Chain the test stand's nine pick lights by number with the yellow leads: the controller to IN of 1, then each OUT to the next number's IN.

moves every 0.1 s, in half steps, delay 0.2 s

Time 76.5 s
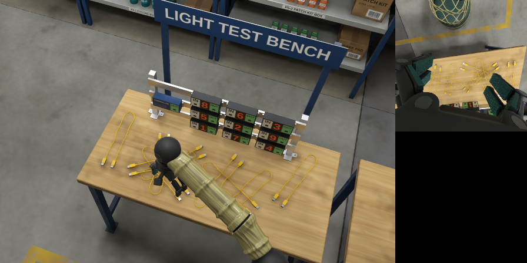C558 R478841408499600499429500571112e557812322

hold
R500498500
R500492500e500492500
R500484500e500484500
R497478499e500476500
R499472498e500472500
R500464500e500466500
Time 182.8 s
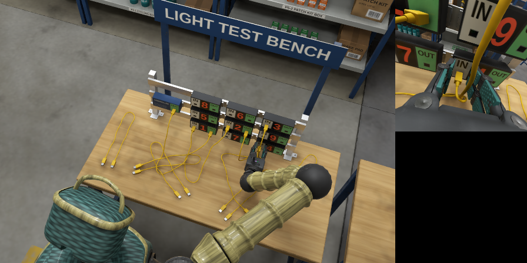C558 R582918486532531589594501466036e596794386

R489496474
R482494457
R475492439
R470490421e519490468
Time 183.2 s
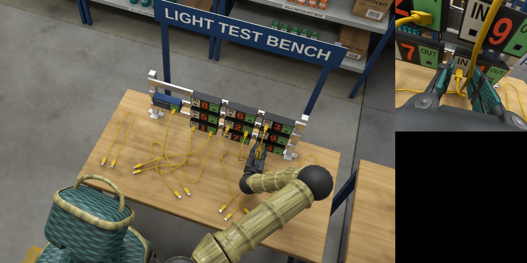C558 R581918482532531589594501466036e597794385

R467490405
R459490395500502500500
R461490390499508503500e524502456
R466488396494522505500e525512453
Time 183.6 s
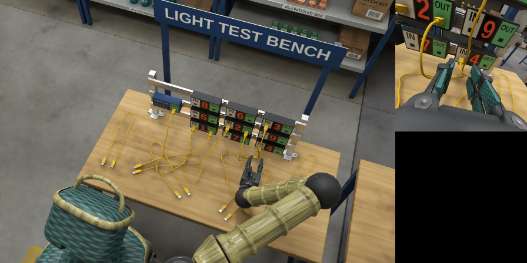C558 R573916460533532589594501465036e603793374

R481490420483546511500e532538441
R495492442475566517500e532558441
R501498454475572522500e515548477
R502504461477572525500
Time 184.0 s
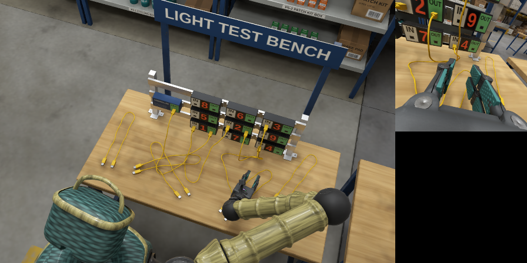C558 R568914442555545570578502437036e609800362

R500508464481572528500
R498510465484574531500
R499514462488576533500
R500520462492576536500
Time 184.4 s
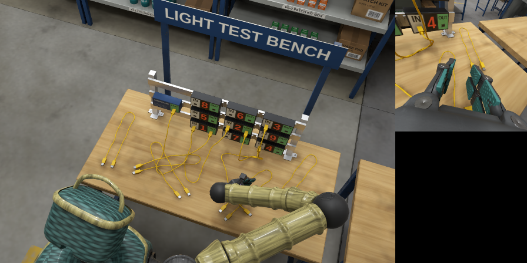C558 R568915433571566527533503406036e608804365

R500526464498576535500
R498530465502574535500
R496532471508570532500
R498530474509560527500
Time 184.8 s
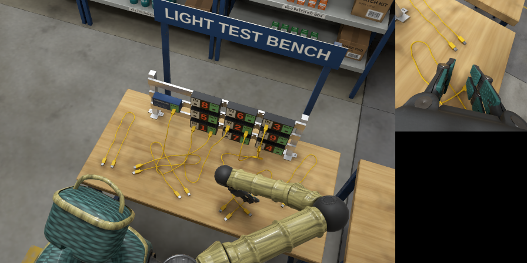C558 R568920425555583488477501403036e610807361

R500520482506540517500
R499510489505522509500
R497506495505514504500
R497506495503512505500
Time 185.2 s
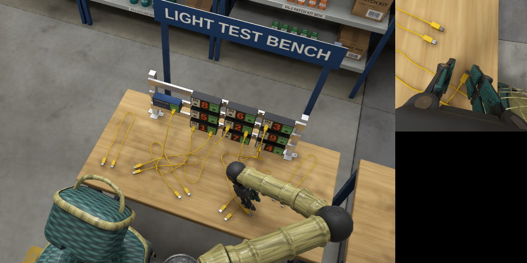C558 R568925421537590477446501416036e612810355

R497508495503512505500e506516481
R497508495503512505500e509538469
R501508493503512505500e510548459
R502506495505510504500e507548461
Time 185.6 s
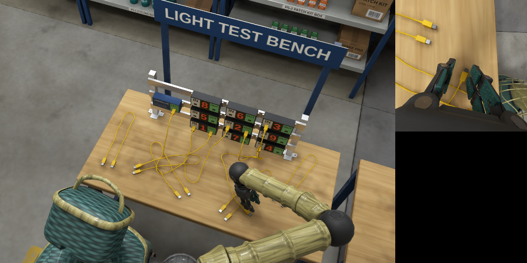C558 R567927420531592476439500421036e613814351

R498504496504508503500e506546463
R498502496503506501500e502544470
R501504497501506502500e501540475
R499504498502506504500e500540473
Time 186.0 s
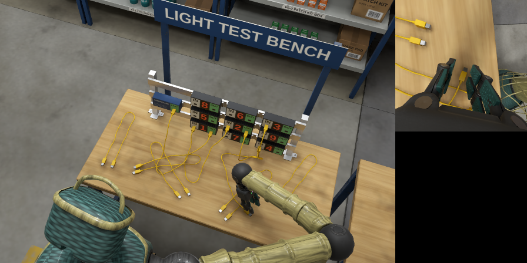C558 R567928419528593476433501425036e614824343

R498504496504506503500e499542471
R502504495503508501500e499540471
R500502496501508502500e497542472
R500502496501506502500e495542473
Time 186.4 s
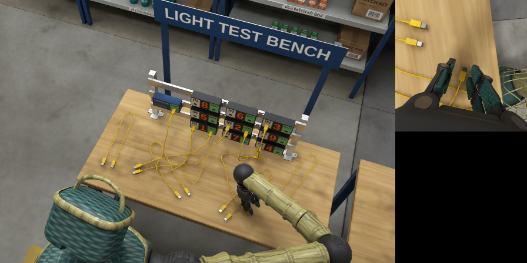C558 R567929418524594476430500429036e614833337

R501504497503506501500e495534478
R501502497e497520486
R499500498500502500500e498512492
hold
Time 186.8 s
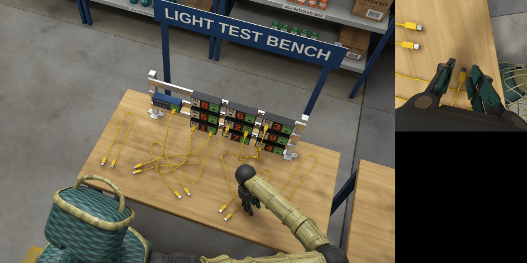C558 R567930417522595476427500432036e614839333

hold
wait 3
R496498502
hold
hold
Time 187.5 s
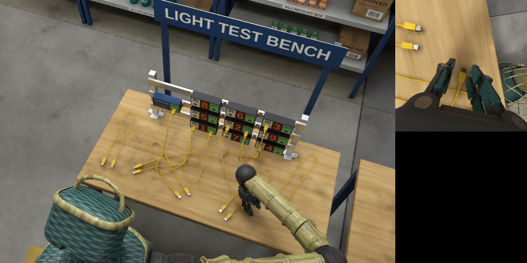C558 R567930417522595476426500432036e613841332

hold
R488516495500498500489e497514499
R478530493500496500500e494524501
R484532495500496500500e494522501
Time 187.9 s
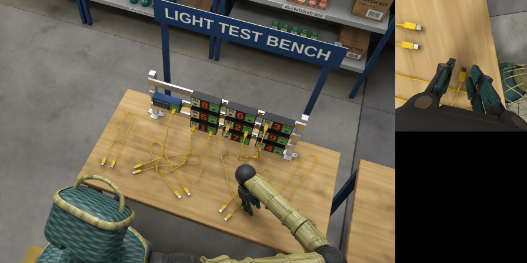C558 R567930418522595476426500432036e613841332

R495524498
R497516499
R497510499
hold
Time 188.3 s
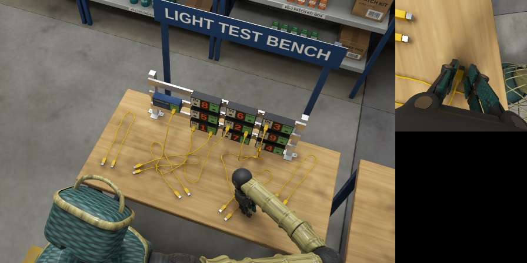C558 R564937417522595476428500431025e612846333

R498502501
hold
hold
hold
R499498498500500500490
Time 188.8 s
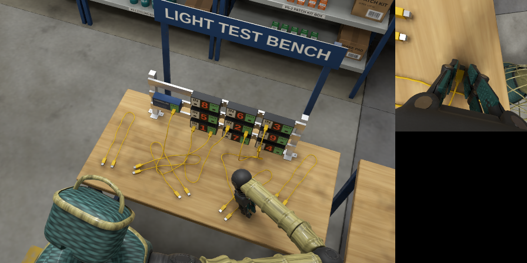C558 R564938417522595476428500431025e612846333

hold
hold
hold
hold
R498500501500500500497
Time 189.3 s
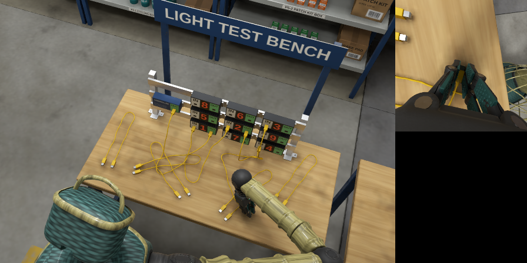C558 R564938416522595476428500431016e612846333

R498500501500500500508
hold
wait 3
R500474500499494498500
R502450499497486495500
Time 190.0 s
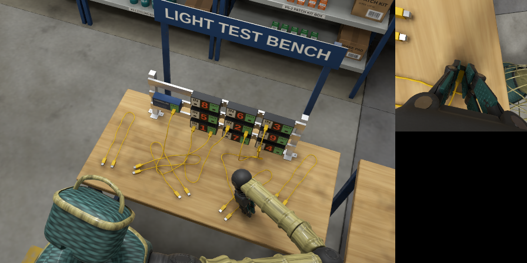C558 R564938416522595476428500431016e612846333

R505454497490468485500
R507474496484448474500
R509486500483434466500e490518525
R512488501485428463500
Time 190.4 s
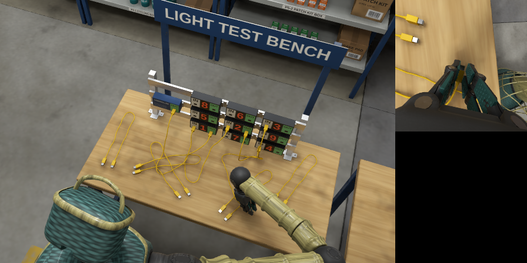C558 R565930416534591477442501419016e612844335

R511492499489428461500
R511494499495428460500
R509498500501426459500
R509502500506426459500e509490466
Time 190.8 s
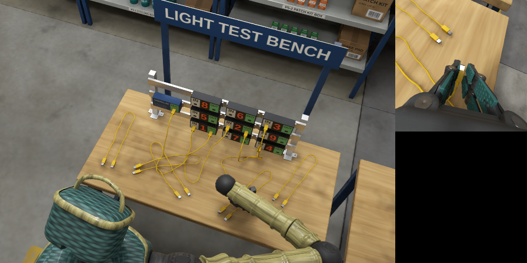C558 R568928416565576496492502400016e611845337

R507506501511426460500e512486453
R507510501516428465500
R505512502517432468500
R505514502518440473500
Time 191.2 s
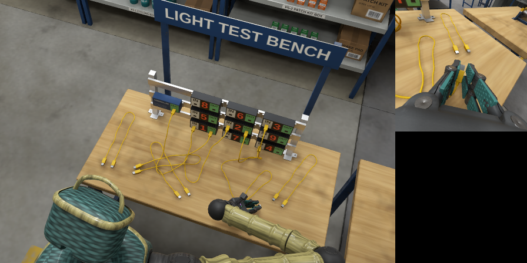C558 R570929417574554540546502411016e614841328

R514524513517460480500
R523536527513480486500
R524536528507492492500
R520526526
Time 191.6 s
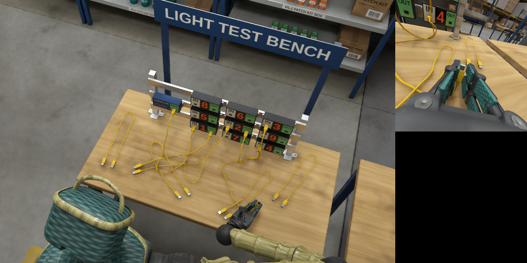C558 R573933419562534571575501434016e615840324

R515516515
R508510507e498508496
R505506504
R501506502
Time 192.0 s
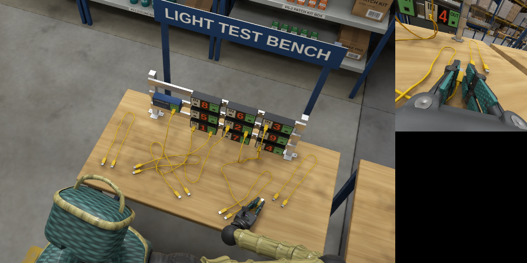C558 R577938424561531573576500436016e614842325

R501506502
hold
hold
R500504500500500500490
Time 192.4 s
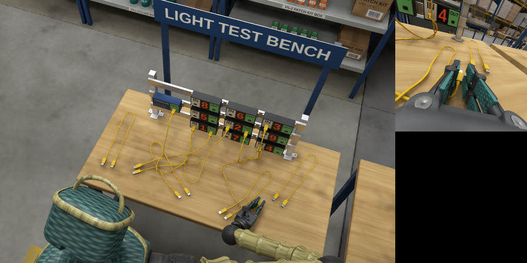C558 R577939424561531573576500435016e614843325

hold
hold
R500504500498500501500
hold
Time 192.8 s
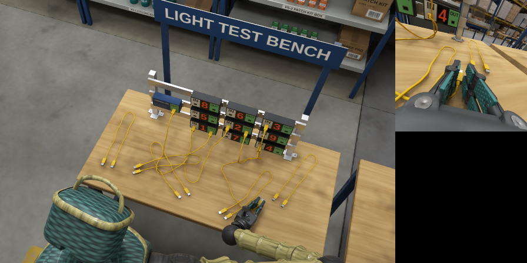C558 R577939424561531573576500435015e614843325

R500502500
R500498500
R500476500
R500448504500498500500
R506424517500494500500
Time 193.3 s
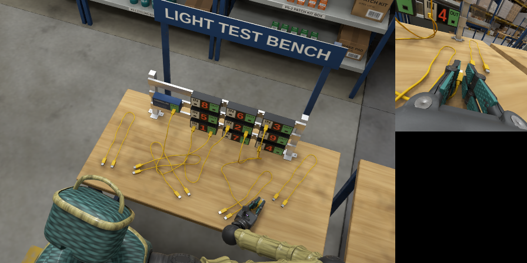C558 R578938424561531573576500435015e614842325

R514410531500490500500
R521402541500488500500
R526398545500486500500
R526396550500486500500
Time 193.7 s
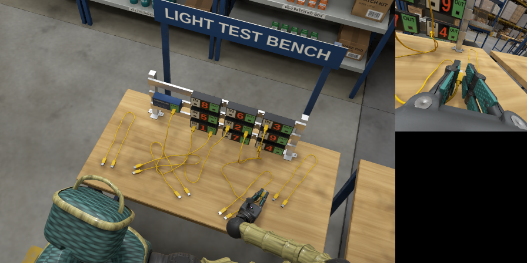C558 R581918430557532576580500440015e617829318

R527396552499484498500
R528400553499484498500
R529402557500482500500
R531408560500482500500
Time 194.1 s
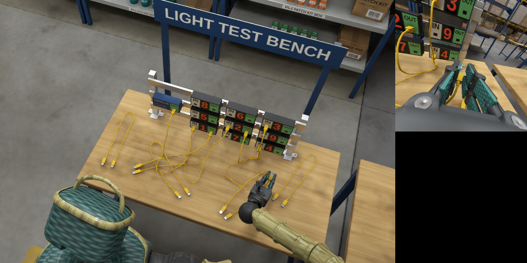C558 R586899440549532581586500449015e619819311

R533412564500480500500
R533424564500482500500
R532436562500484500500
R527458560500488500500
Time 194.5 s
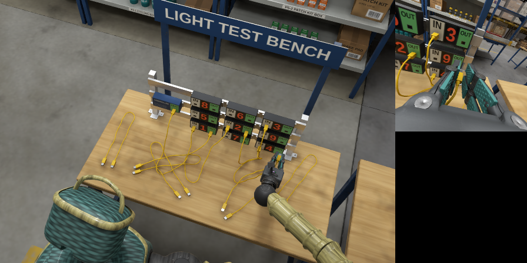C558 R593879454537532587592500461015e619812304

R523478558500492500500
R518492547
R513498534
R505498522
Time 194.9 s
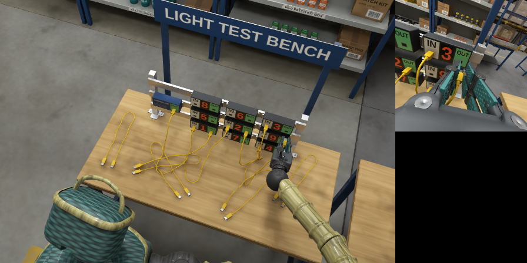C558 R600871469530533590595500468015e619813309

R503498514
R501500506
R499500503
hold
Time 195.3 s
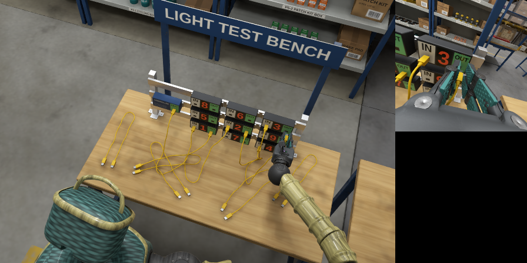C558 R601871472530532590595500468015e619814312

hold
hold
R499500503
R497502506501500502500
R496502509503498501500
